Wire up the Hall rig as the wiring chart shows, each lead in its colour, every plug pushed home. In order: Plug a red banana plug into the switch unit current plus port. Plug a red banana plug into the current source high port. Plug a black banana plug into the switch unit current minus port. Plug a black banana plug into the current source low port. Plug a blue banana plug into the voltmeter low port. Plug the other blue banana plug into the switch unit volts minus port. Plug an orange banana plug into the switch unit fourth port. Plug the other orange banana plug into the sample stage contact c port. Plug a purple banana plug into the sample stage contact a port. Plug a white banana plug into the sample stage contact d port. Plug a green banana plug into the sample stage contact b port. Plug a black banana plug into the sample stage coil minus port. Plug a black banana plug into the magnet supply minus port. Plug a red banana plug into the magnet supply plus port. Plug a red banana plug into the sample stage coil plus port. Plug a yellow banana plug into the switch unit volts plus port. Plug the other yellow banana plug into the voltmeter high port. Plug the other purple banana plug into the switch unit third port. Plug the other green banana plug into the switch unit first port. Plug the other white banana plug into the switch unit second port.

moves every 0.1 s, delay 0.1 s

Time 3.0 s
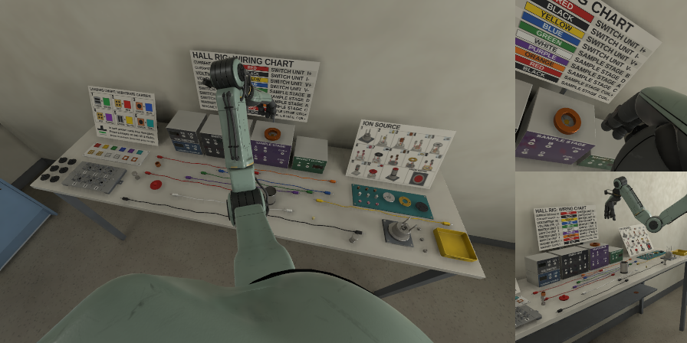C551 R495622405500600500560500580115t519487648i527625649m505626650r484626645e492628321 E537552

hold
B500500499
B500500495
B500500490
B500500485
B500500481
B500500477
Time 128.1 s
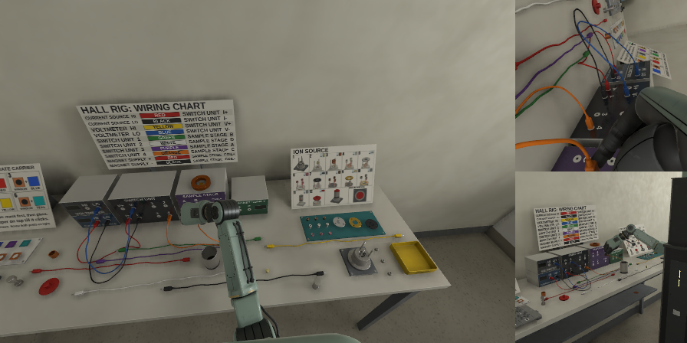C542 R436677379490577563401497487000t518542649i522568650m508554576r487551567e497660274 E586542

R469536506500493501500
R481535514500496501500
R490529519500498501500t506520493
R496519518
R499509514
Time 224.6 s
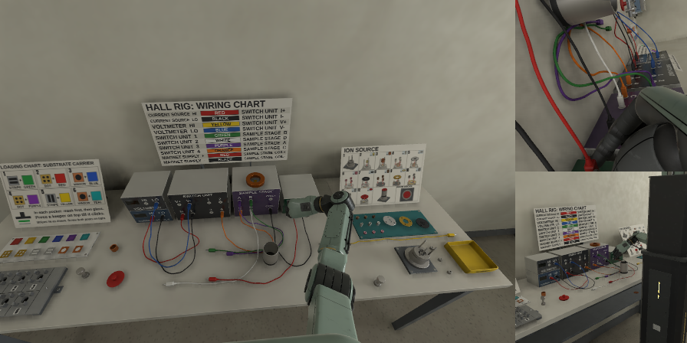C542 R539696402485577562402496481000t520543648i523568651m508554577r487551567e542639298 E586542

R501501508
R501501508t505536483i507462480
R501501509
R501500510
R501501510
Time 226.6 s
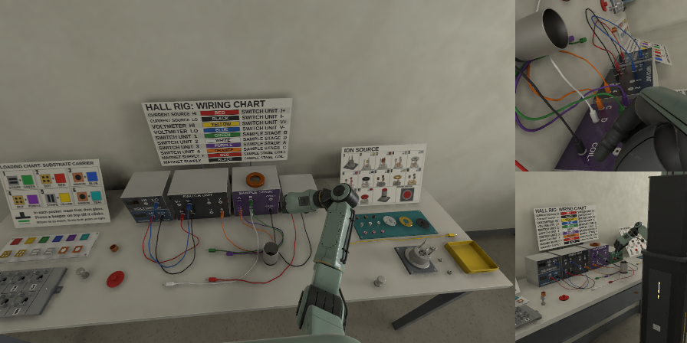C542 R534677390493582557400496492010t520536648i521578650m508552584r487549576e536650287 E586542

R477489478490514500500m500501502r500500501
R477492480490515501500m500501502
R479493481490515501500m500501502
R479495482489514502500
R479496483489514503500
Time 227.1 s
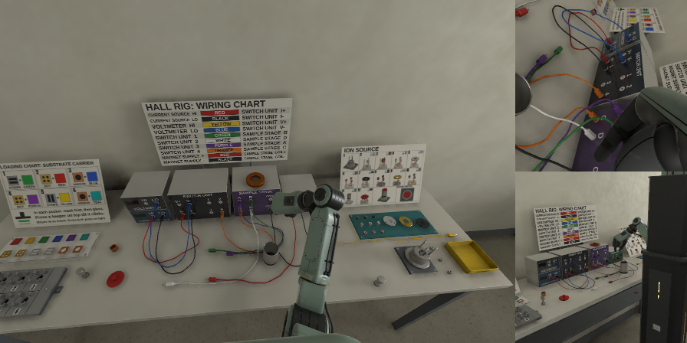C542 R522671378506591541402497520009t519536649i521577650m508552589r487548579e527656280 E586542

R480497483490515503500
R481498483491515503500
R481498484491514504500
R482499484490514505500
R482499483491515506500
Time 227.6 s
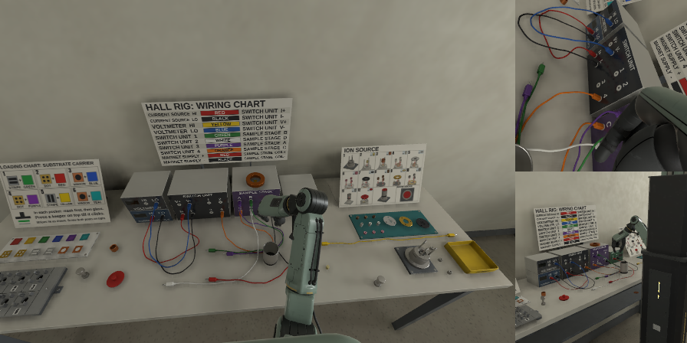C542 R512670368509597521412498547009t519536649i521577650m508552589r487548579e521660275 E586542

R482500483491515506500
R482501483491514506500
R482501484492514506500
R482502483493515507500
R483502483493515508500
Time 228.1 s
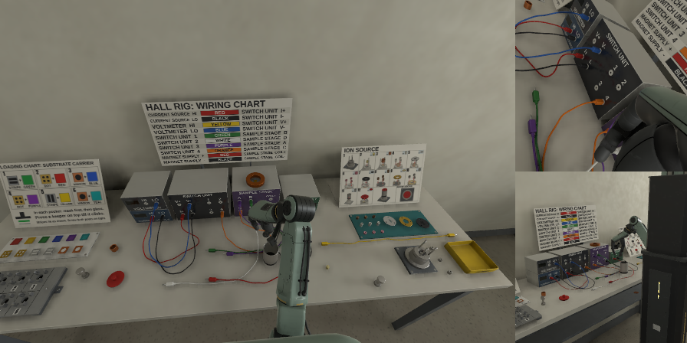C542 R501670358502600503429499570009t519536649i521577650m508552589r487548579e517663269 E586542

R483503482493515508500
R483504482494515508500
R482505482494514509500
R482506481495514509500
R482508480495515509500t500499500
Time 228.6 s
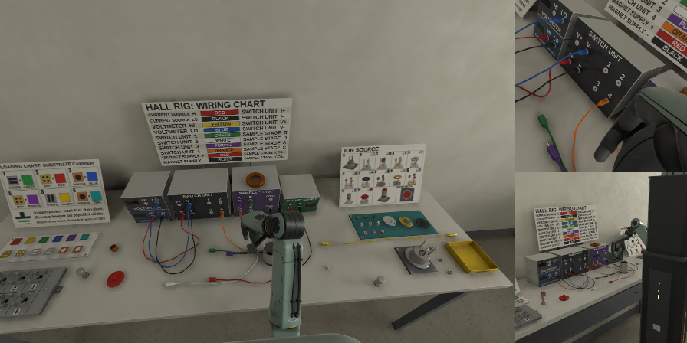C542 R491672348485599493452499588009t519536649i521577650m508552589r487548579e513666258 E586542

R481509480496515509500
R481510479497515510500
R481513478497515510500
R481517478497515510500
R480522478498514510500
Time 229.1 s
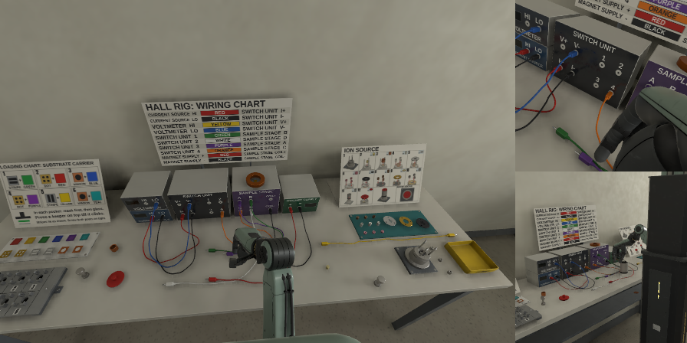C542 R480677337466594492479500598010t519535649i521577650m508552589r487548579e511670239 E586542

R481528479499514510500
R485532482500512508500
R491530489500507505500
R496523495
R498511499500501501500
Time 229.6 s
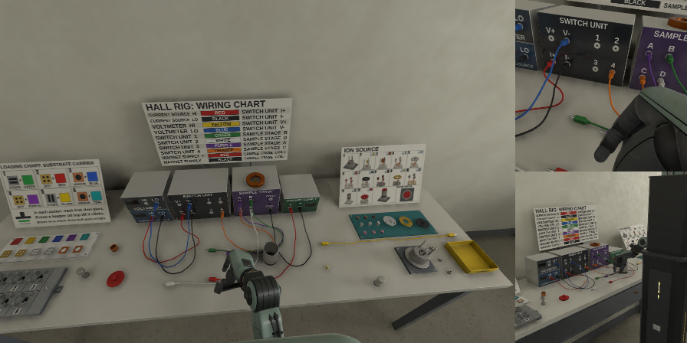C542 R470693327451587500502501600010t519535649i521577650m508552589r487548579e514669215 E586542

hold
hold
hold
R491503503
R482506507
